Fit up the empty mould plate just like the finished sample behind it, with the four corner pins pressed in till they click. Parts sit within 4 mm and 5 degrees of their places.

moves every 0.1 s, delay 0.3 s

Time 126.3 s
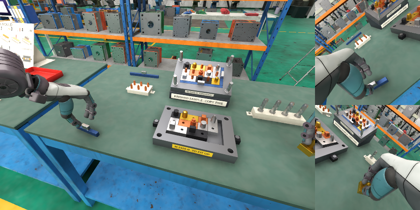C538 R609580313500600500501500600003t522544653i534568655m509566655e665530183 L433588345500600499457500410027t521466653i534418655m509418654e328539253

R449498514500513500500e489478563
R448499514500513500500e484477567
R448499513500513500500e479478568
R449500513500512500500e473478568
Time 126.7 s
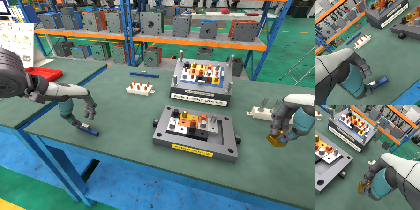C538 R587578319500600500520500598002t522544653i534568655m508566655e664522205 L433588345500600499457499410027t521466653i534418655m509418654e328539253

R450500513499512500500e468480568
R451501513500512500500e465483565
R456504512500511500500e464488558
R469509508500507500500
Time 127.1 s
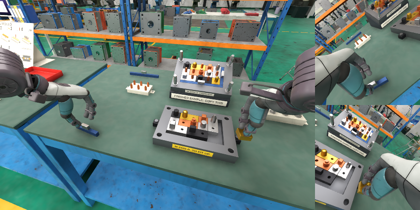C538 R565578324500600500538500592002t522544653i534568655m508566655e655512234 L433588345500600499457499410027t521466653i534418655m509418654e328539253

R484512504500504500500
R495508501
hold
hold
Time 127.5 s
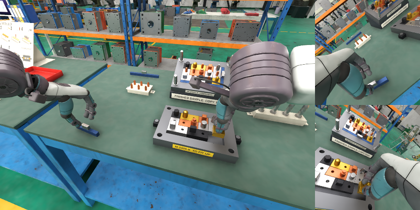C538 R550582328500600499551501586002t522544653i534568655m508566655e642507258 L433588345500600499457499410027t521466653i534418655m509418654e328539253

hold
R500502499500499500500t499515495i498491496m500493497
R501504499501498500500
R502504498501498500500
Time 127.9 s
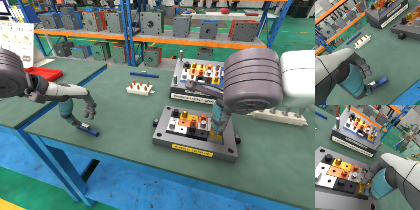C538 R549583329499600500551501586002t522544653i534568655m508566655e640508260 L433588345500600500457500410027t521466653i534418655m509418654e328539253

R501504498501498500500
R500506499
R500509500
R500510500
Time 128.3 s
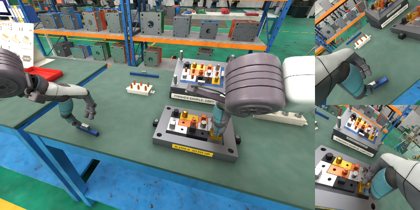C538 R549584328499600500549500587002t522544653i534568654m509566655e641510260 L433588345500600500457500410027t521466653i534418655m509418654e328539253

R500509500
R499506502
R498502504
R497499505e496496504
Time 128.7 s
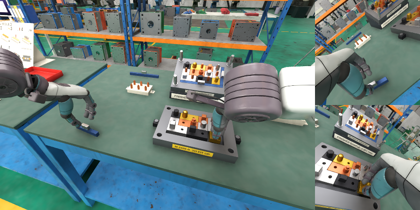C538 R549588328500600501549499587002t522544653i534568654m509566655e641512260 L433588345500600499457500410027t521466653i534418655m509418654e328539253

R497499504
R499500502
R500502500
hold
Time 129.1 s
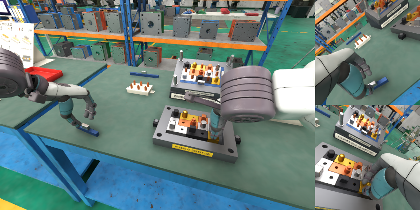C538 R548590330500600501549500587002t522544653i534568654m509566655e640513261 L433588345500600500457500410027t521466653i534418655m509418654e328539253

hold
Rt499512496i498494498m500495498 L499505500
Rt500504499i499498499m500498499 L499510499
Rt500499500i500501500m500501500 L499513499
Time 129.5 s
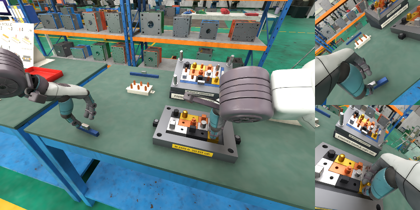C538 R548590330500600501549499587002t522544653i534568654m509566655e640512262 L433588345500600500457500410027t521466653i534418655m509418654e328539253

L500513500t500499500i500502500m500501500
Rt500499500i500501500m500501500 L500511501t500496500i500505500m500504500
R500500501m500502500 L500508500
R500499500t500498500i500503500m500504501 L500504500500499500500t500496500i500505500m500504500
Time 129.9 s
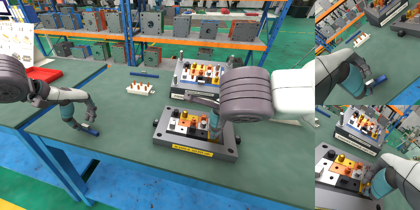C538 R548590330500600501549499587005t522542653i534569654m509566655e640512262 L433592344500600499457500410027t521466653i534418655m509418654e328539252

R500497500t500494499i500507499m500511500 Lt500496500i500505500m500504500
R500490500t499492500i500510500m500515500 L500500500500500500500i500505500m500504500
R500481500t499495500i499507501m500511500 Lt500496500i499505500m500504500
R501470500t499499500m500504500e501482492 L500500500t500496500i499505500m500504500
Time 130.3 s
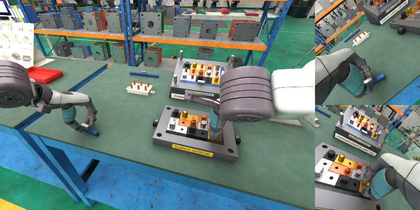C538 R548590330499600501549500587009t522541654i534571654m509569655e640513262 L433595344500600499458499409018t522462653i534424655m509422654e328539252

R504462499500499500500t500502500m500499500e503480487 Li500506500m500504500
R510457497500497500500e510480477 Lt500501500i500500499m500504501
R519457494499496500500e515484469 Li500500499m500504500
R529462490499494500500e521492459 Lt500497499i499504499m500500499
